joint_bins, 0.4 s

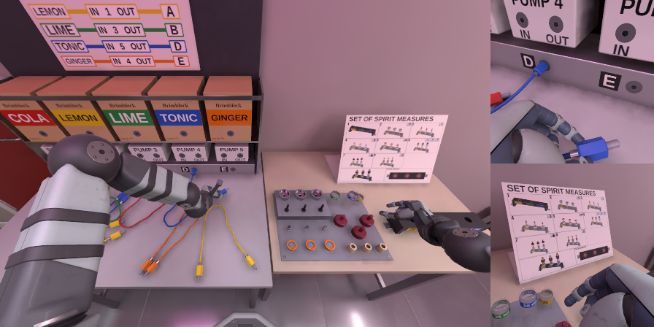R joints 136 112 66 138 74 30 -3, 407 -411 187, 52 37 -77, 58 -82 0, 16, tips 12 19 104, 13 60 106, 5 37 62, -8 34 56. L joints 114 13 28 108 24 38 59, 562 104 46, 39 -59 -71, -69 -70 21, 5, tips 12 -26 104, 16 -52 105, 6 -37 56, -9 -34 50. Torso joints 812. Base. Head 0 45. Camera 134 0 648, 71 0 -71, 0 -100 0

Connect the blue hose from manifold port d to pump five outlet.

128 128 129 129 129 128 130 51 128 128 128 128 128 128 128 128 128 128 128 128 122 92 169 100 233 100 227 0 129 120 124 129 135 124 128 128 126 128 127 126 128 128 128 128 128 128
